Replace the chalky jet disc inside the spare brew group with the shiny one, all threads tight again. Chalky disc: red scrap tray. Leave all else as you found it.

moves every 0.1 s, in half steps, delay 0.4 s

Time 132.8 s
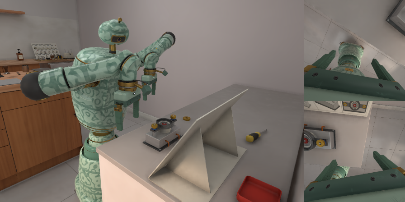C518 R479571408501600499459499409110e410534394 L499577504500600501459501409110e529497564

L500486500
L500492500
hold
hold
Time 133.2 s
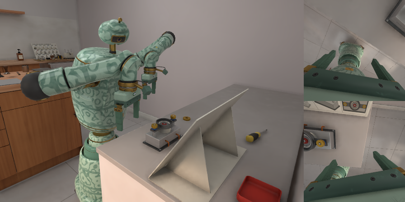C518 R479572408501600499459500409110e410534394 L499575504500600501459501409110e528496565

hold
B500501498
B499503493
B498506485
B498509477
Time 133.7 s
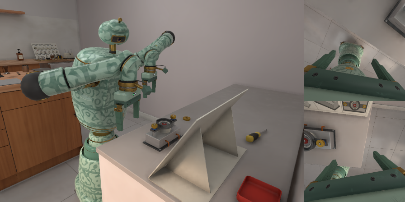C518 R479572408501600499459500409110e410534394 L500573504500600501459501409110e528496566

B497512468
B496516460
B496519453
B496522447
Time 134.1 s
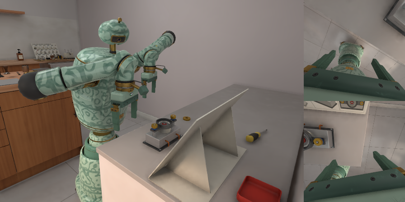C518 R475572408500600499457500410110e407534395 L499573503500600501456501410110e528496564

B495524441
B494526434
B494528429
B494530426
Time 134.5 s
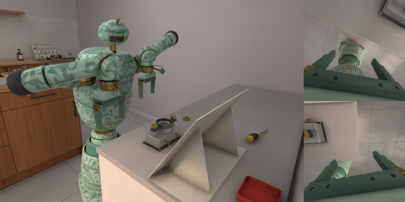C518 R461571409500600499446500416110e393534404 L496573501500600501446501416110e532496558

B494531423
B494533418
B494534416
B493534414
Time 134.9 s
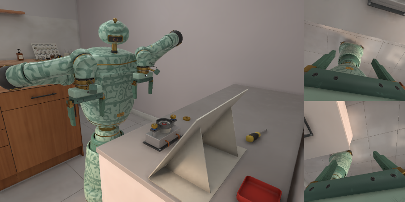C518 R437572415500600499430500428110e371534422 L490573498501600501430501428110e537496547

B493533417
B493535415
B494534417
B494533419
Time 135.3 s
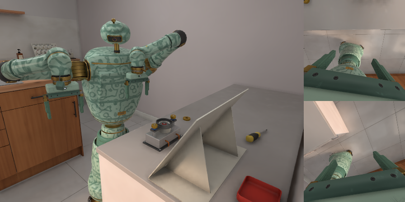C518 R412572428500600499415500447110e349534450 L482573495501600501415501447110e540496532

B494532421
B494530426
B494527431
B495526435
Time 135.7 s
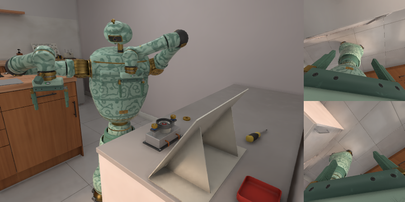C518 R389571447500600499405500470110e334534484 L475573495501600500405501470110e539496517

R500500500 B495524441
L500500500 B495521447
B496518454
B497515461
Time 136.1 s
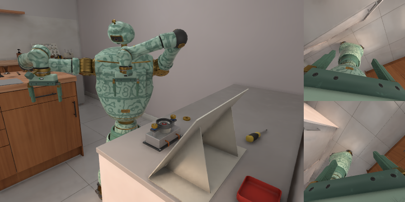C518 R374572468500600499400500491110e328534517 L467573496501600500400501491110e535496503

B497513468
B497509477
B498506485
hold
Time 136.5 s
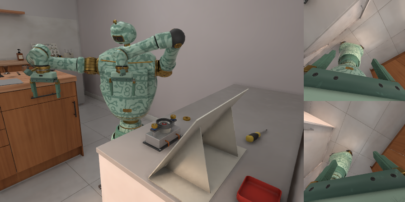C518 R366572484500600499400500506110e328534541 L463573498501600500400501506110e531496494

hold
hold
hold
L511498491500520500500
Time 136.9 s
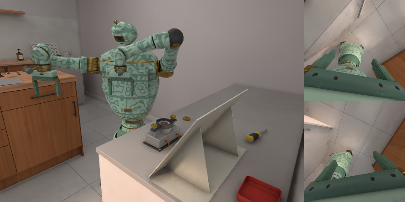C518 R363572491499600499401500512110e329534552 L461573499501600500401501512110e528496490

L522500476500544500460
L534500460500570500460
L543500451500588500478
L549500447500598500500
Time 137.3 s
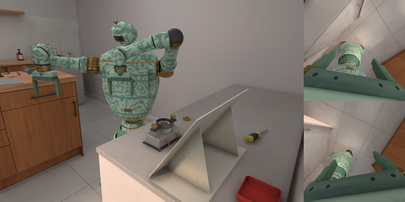C518 R363572491499600499401500512110e329534552 L461573499501600500401501514110e528496490

L551498446500600500500
L548496445498600500500
L548494445498600500500
L549492447498600498500
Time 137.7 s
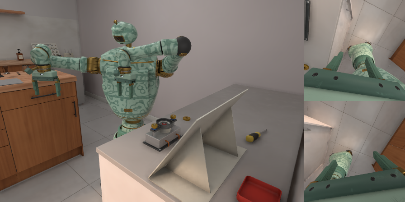C518 R363572491500600499401500512110e329534552 L469573490501600500423500564067e537505485

L547490449500600498500
L545486449500598500500
L545482449498598500500e528546501
L547480449498600500500e520544500
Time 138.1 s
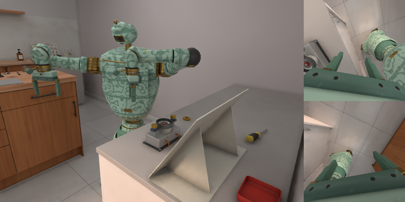C518 R363572491500600499401500512110e329534552 L479573478500600500487500599067e550518483

L545478449498600500500
L543474449498598500500
L543472449498600500500e513498507
L543472451498602500500e511478509
